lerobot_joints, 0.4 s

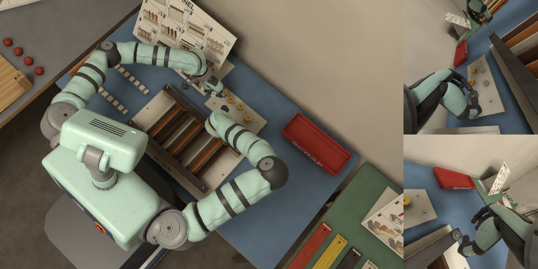R joints 110 46 -113 112 -133 105 -58, 458 -183 941, 0 0 -100, 38 -92 0, 20, tips 14 17 91, 14 61 91, 5 36 62. L joints 73 39 -65 81 102 -60 0, 553 27 917, 0 0 -100, -38 92 0, 8, tips 15 -23 91, 16 -52 92, 6 -36 55. Torso joints 259. Base. Camera 6 -306 2305, 27 18 -95, 67 -74 5
{"right_j1.pos": 109.6, "right_j2.pos": 46.1, "right_j3.pos": -112.6, "right_j4.pos": 112.3, "right_j5.pos": -133.4, "right_j6.pos": 104.9, "right_j7.pos": -58.2, "right_grip.pos": 24, "right_thumb_x.pos": 13.6, "right_thumb_y.pos": 16.8, "right_thumb_z.pos": 90.6, "right_index_x.pos": 13.8, "right_index_y.pos": 61.4, "right_index_z.pos": 91.3, "right_middle_x.pos": 5.0, "right_middle_y.pos": 36.4, "right_middle_z.pos": 62.2, "left_j1.pos": 73.4, "left_j2.pos": 39.0, "left_j3.pos": -65.3, "left_j4.pos": 81.4, "left_j5.pos": 101.6, "left_j6.pos": -59.9, "left_j7.pos": 0.4, "left_grip.pos": 10, "left_thumb_x.pos": 14.6, "left_thumb_y.pos": -23.5, "left_thumb_z.pos": 91.1, "left_index_x.pos": 15.7, "left_index_y.pos": -52.4, "left_index_z.pos": 91.7, "left_middle_x.pos": 5.7, "left_middle_y.pos": -36.4, "left_middle_z.pos": 55.4, "t1.pos": 258.8, "forward.pos": 0.0, "left.pos": 0.0, "turn_left.pos": 0.0}

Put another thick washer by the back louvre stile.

{"right_j1.pos": 109.6, "right_j2.pos": 46.1, "right_j3.pos": -112.6, "right_j4.pos": 112.4, "right_j5.pos": -133.4, "right_j6.pos": 104.9, "right_j7.pos": -58.2, "right_grip.pos": 24, "right_thumb_x.pos": 13.3, "right_thumb_y.pos": 16.4, "right_thumb_z.pos": 90.7, "right_index_x.pos": 14.4, "right_index_y.pos": 61.3, "right_index_z.pos": 91.3, "right_middle_x.pos": 5.0, "right_middle_y.pos": 36.4, "right_middle_z.pos": 62.3, "left_j1.pos": 69.5, "left_j2.pos": 52.1, "left_j3.pos": -63.1, "left_j4.pos": 96.1, "left_j5.pos": 103.7, "left_j6.pos": -60.6, "left_j7.pos": 2.3, "left_grip.pos": 0, "left_thumb_x.pos": 15.3, "left_thumb_y.pos": -30.8, "left_thumb_z.pos": 88.5, "left_index_x.pos": 16.7, "left_index_y.pos": -45.2, "left_index_z.pos": 88.6, "left_middle_x.pos": 5.7, "left_middle_y.pos": -37.5, "left_middle_z.pos": 52.8, "t1.pos": 258.8, "forward.pos": 0.0, "left.pos": 0.0, "turn_left.pos": 0.0}
